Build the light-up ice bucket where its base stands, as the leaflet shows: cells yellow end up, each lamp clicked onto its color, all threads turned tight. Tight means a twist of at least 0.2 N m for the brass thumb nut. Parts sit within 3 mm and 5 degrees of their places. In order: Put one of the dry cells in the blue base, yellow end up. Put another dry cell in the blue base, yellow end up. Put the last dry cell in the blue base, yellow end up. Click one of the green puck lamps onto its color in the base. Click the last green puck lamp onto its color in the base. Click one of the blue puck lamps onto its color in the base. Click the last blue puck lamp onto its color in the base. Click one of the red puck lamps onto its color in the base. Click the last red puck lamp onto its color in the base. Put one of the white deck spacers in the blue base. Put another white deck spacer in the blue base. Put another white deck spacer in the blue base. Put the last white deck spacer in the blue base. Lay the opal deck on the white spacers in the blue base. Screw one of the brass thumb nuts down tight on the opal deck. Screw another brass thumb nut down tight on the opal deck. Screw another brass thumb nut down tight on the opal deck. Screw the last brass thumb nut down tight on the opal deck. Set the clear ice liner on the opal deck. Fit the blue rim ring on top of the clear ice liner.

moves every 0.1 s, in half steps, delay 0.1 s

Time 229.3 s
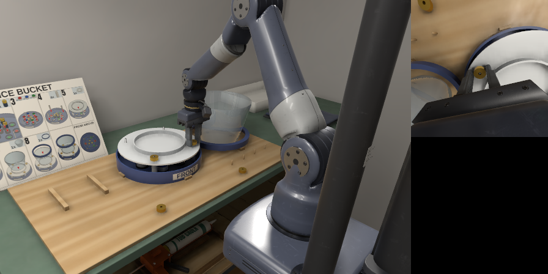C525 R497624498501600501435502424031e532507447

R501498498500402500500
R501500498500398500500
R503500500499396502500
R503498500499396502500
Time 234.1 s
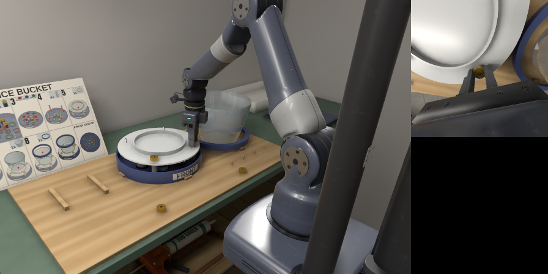C525 R496624498500600500546500589024e532507447

R503498500502604501500
R503498500501602498500
R503498500500602500500
R503498500500604500500
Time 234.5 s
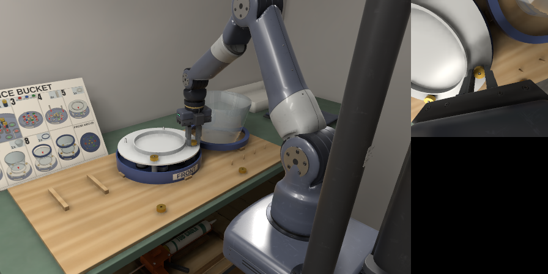C525 R496624498500600500592500539024e532507447

R503498500501606498500
R503498500501604498500
R503498500500602500500
R503498500500604500500
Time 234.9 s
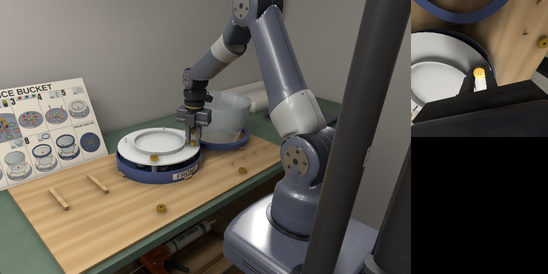C525 R496624498500600501592500462024e532506447

R503498500501604498500
R503498500501602498500
R503498500500602500500
R503498500500604500500
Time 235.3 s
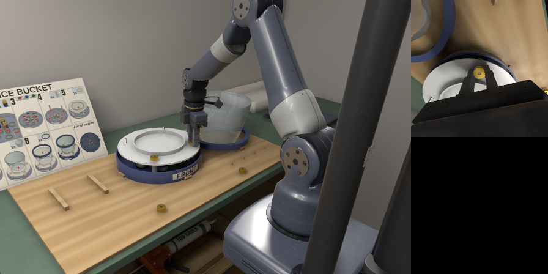C525 R496624498500600501529501404024e532506446

R503498500501606498500
R503498500501604498500
R503498500500604500500
R503498500500594500500
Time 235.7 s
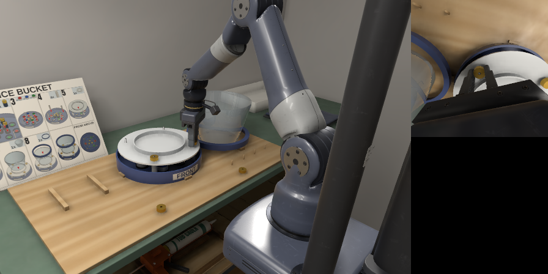C525 R496624498501600501461501408024e532507446

R503498500501560498500
R503498500500520500510
R503498500500504500507
hold
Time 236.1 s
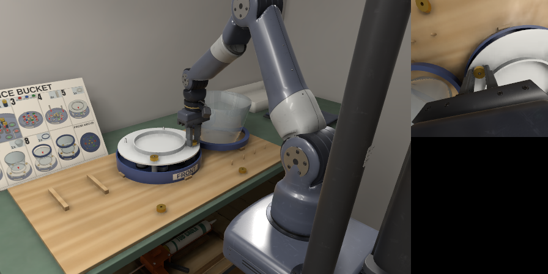C525 R497624498500600501430501428029e532507447

hold
R501498498500492500500
R501498498500456500500
R503498500500418500500
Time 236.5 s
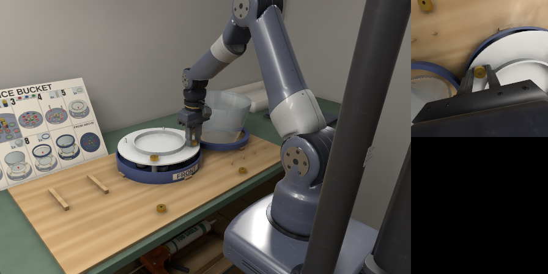C525 R497623498501600501436501424031e532507447

R503500500500400500500
R501500498500400500500
R501500498500398500500
R501498498500398500500
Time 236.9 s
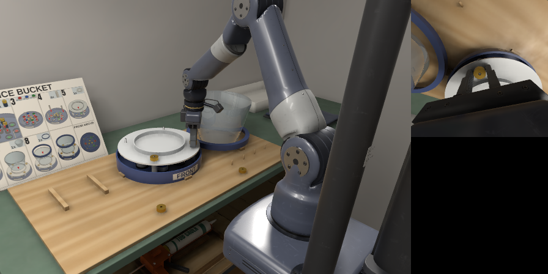C525 R497624498501600501504501400031e532506446

R501498498500396500500
R500498500500396500500
R502498501500398500500
R503500500500398500500
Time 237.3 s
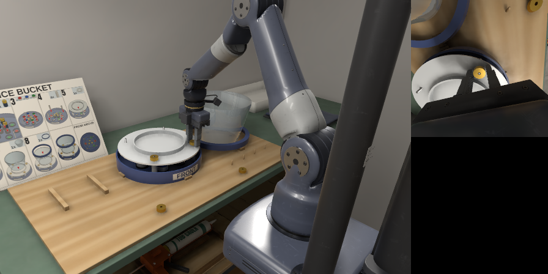C525 R497623498500600501574501432031e532506446

R501500498500398500500
R501498498498396499500
R501498498498396499500
R501500498500398500500
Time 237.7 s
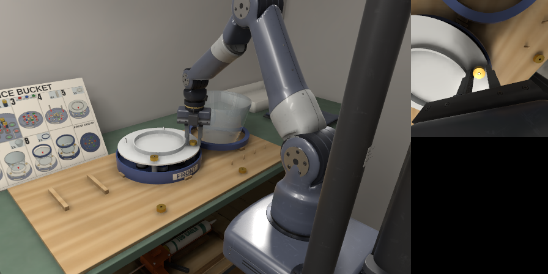C525 R497623498500600501600499505031e532506446

R501500498499398502500
R501498498500396500500
R503498500500398500500
R501498498500398500500
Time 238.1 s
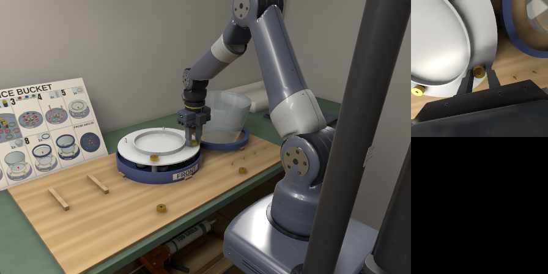C525 R497624498500600501567499574031e532506447

R502500501500400500500
R500500500500398500500
R501498498500398500500
R501498498500398500500
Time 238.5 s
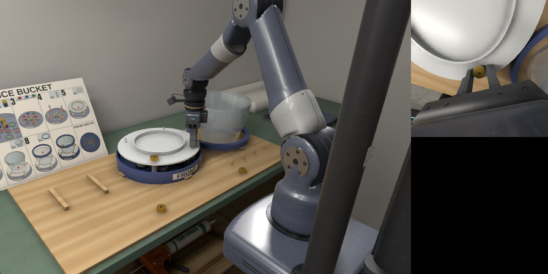C525 R497624498500600500497500600031e532507447

R503498500500398500500
R503498500500398500500
R503498500500396500500
R501500498500398500500
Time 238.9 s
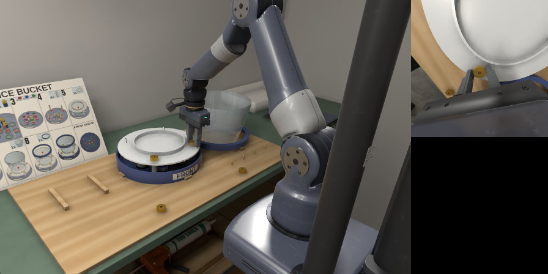C525 R497623498501600500427500568031e532507447

R500500500500398500500
R500498500500398500500
R501498498500396500500
R503498500500402500469
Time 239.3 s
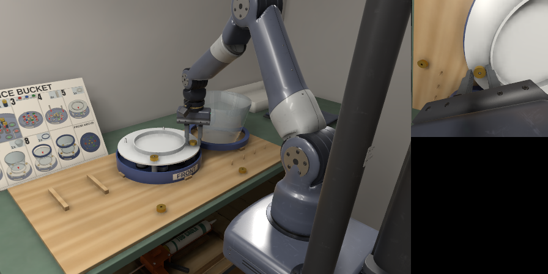C525 R497623498501600501400501498031e532507447

R503500500500434500500
R503500500500470500500
hold
hold
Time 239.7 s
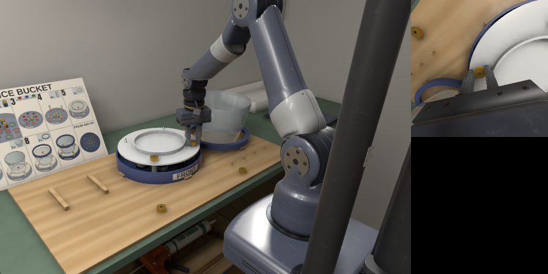C525 R496624498501600501410501457026e532507446

R503500500500544500500
R503500500500588500500
R503500500500602500500
R503500500500602500500
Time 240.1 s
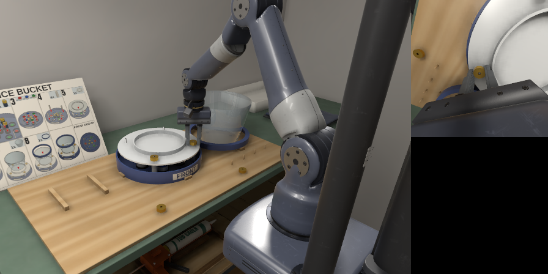C525 R496624498501600500400501498026e532507447

R503498500500604500500
R503498500500602500500
R503498500500604500500
R503498500500604500500
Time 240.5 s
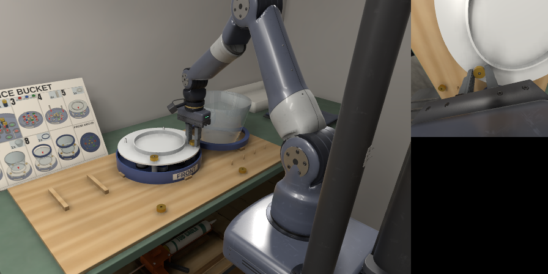C525 R496624498501600500428501570026e532507447

R503498500501602498500
R503498500501604498500
R503498500500604500500
R503498500502606501500
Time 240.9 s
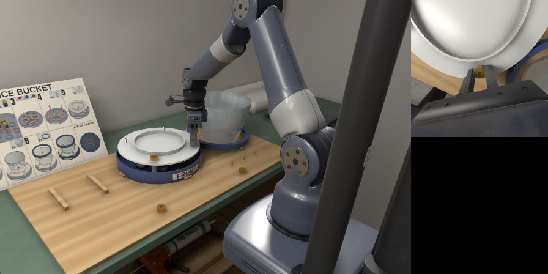C525 R496624498501600500499500600026e532507447

R503498500502602501500
R503498500500602500500
R503498500500602500500
R503498500500602500500
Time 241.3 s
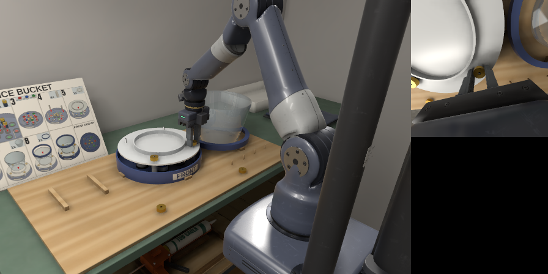C525 R496624498500600500577500564026e532507447

R503498500500604500500
R503498500500604500500
R503498500500604500500
R503498500500604500500
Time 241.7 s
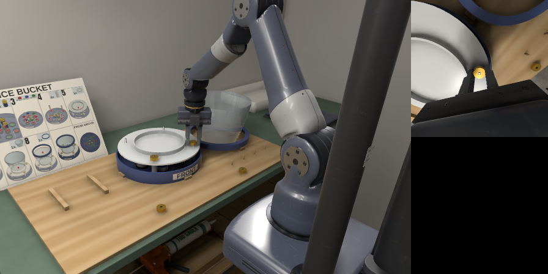C525 R496624498500600501600500500026e532506447

R503498500500604500500
R503498500500602500500
R503498500500604500500
R503498500500602500500
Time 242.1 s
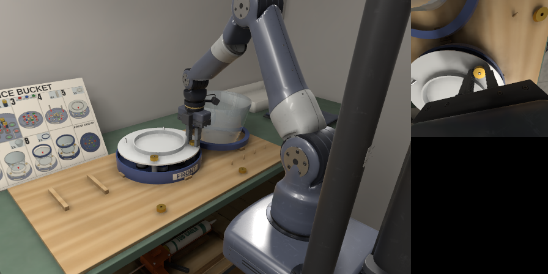C525 R496624498500600501570501429026e532506446

R503498500500602500500
R503498500500604500500
R503498500500604500500
R503498500500604500500
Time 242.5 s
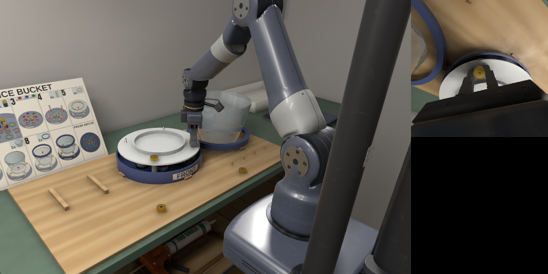C525 R496624498500600501499501400026e532506446

R503498500500602500500
R503498500500596500500
R503498500500562500500
R503498500500522500510
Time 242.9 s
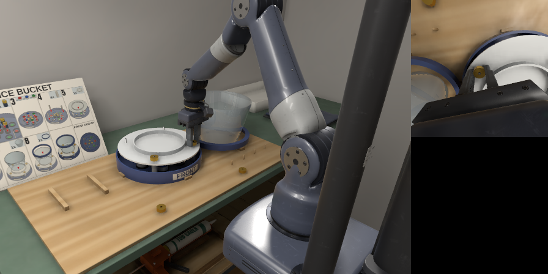C525 R496624498501600501433501425026e532506446

R503498500500502500505
hold
hold
R501498498500492500500
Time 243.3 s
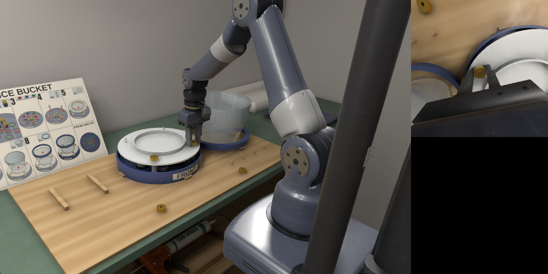C525 R497624498501600501431501428031e532506446

R501498498500456500500
R501498498500418500500
R503498500500402500500
R503498500500398500500
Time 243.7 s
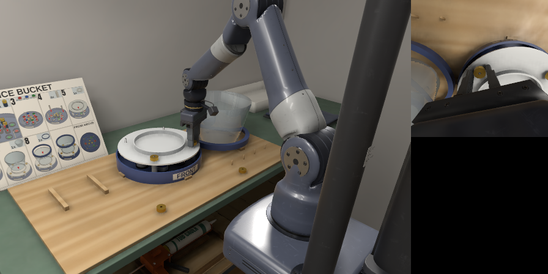C525 R497623498501600501466502406031e532506446

R500500500500396500500
R500500500500396500500
R501498498500398500500
R501498498500398500500
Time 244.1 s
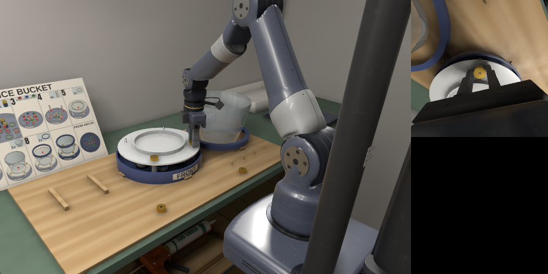C525 R497623498500600501552501414031e532506446

R501500498498400499500
R501500498498400499500
R501498498500398500500
R503498500500396500500
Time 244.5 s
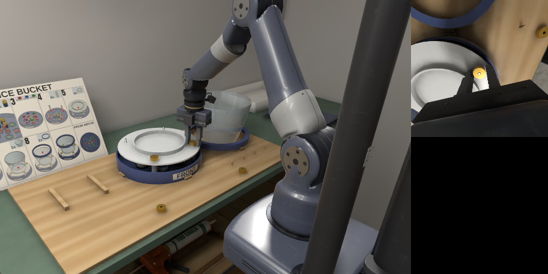C525 R497624498500600501594500465031e532506446

R503498500500396500500
R500500500500398500500
R501500498500398500500
R501498498498396499500
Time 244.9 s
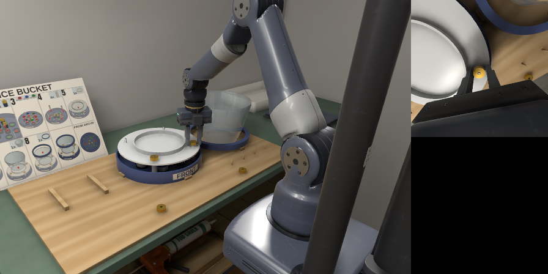C525 R497624498500600501591499542031e532506446

R503498500498398499500
R501500498500398500500
R501498498500398500500
R501498498500396500500
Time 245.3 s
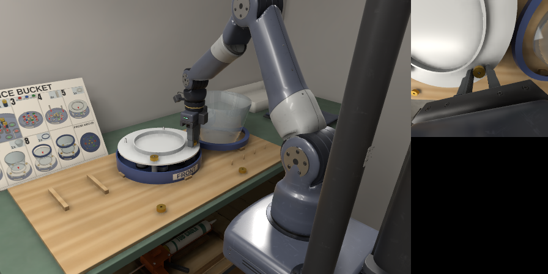C525 R497624498501600500535499594031e532507447

R502498501500398500500
R503500500500400500500
R501500498500400500500
R501498498500398500500
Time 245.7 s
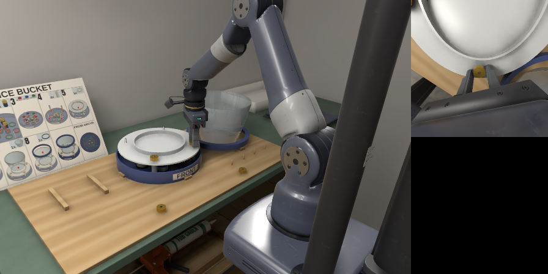C525 R497624498501600501450500587031e532507447

R500498500500396500500
R503498500500398500500
R503500500500398500500
R503498500500396500500
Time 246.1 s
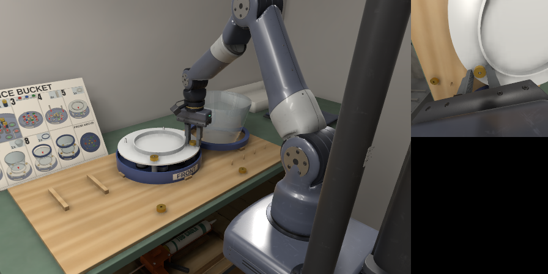C525 R497624498501600501407501536031e532507447

R501498498500398500500
R501498498500404500470
R501500498500436500500
R503500500498470499500
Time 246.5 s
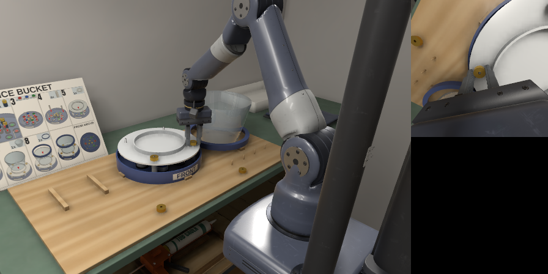C525 R496623498501600501407501464027e532506446

hold
R503500500500498500500
hold
hold
R503500500500544500500
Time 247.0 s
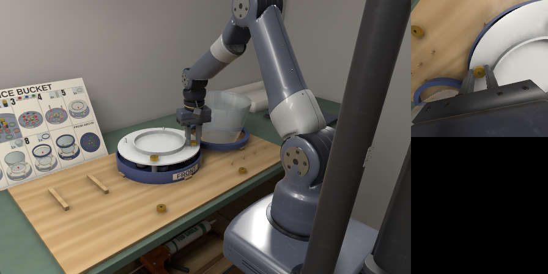C525 R496623498501600501410501457026e532507447

R503500500500588500500
R503500500500602500500
R503500500500604500500
R503500500500602500500
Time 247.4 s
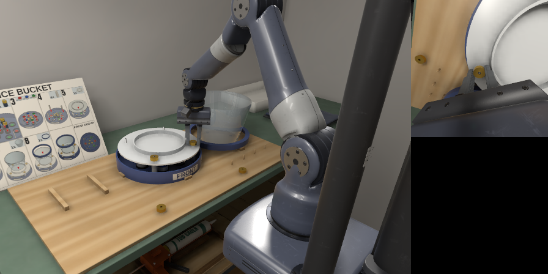C525 R496623498501600500400501509026e532507447

R503500500500604500500
R503500500500604500500
R503500500500604500500
R503500500500604500500
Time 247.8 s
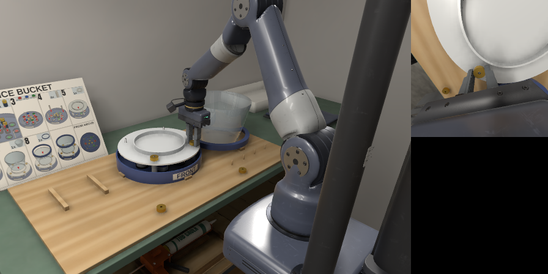C525 R496624498500600500436500576026e532507447

R503500500500604500500
R503500500500604500500
R503498500500602500500
R503498500500604500500
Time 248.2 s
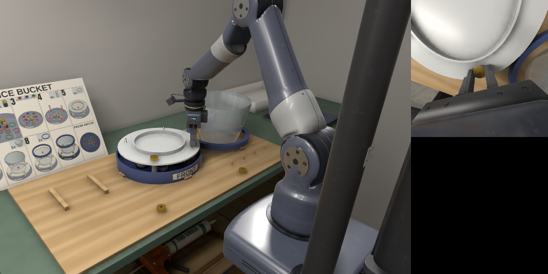C525 R496624498500600500509500600026e532507447

R503498500500604500500
R503498500500604500500
R503498500500602500500
R503498500500604500500
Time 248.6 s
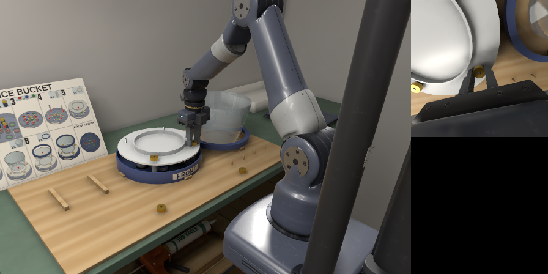C525 R496624498500600500577500564026e532506447

R503498500500602500500
R503498500500604500500
R503498500500602500500
R503498500500604500500
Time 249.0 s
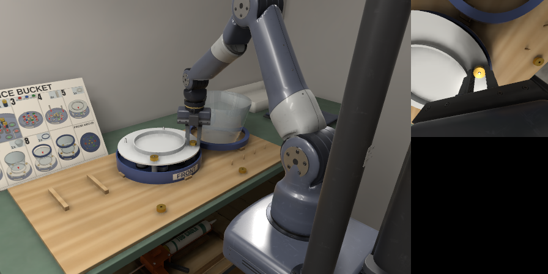C525 R496624498500600501598500481026e532506446

R503498500500604500500
R503498500500604500500
R503498500500602500500
R503498500500602500500
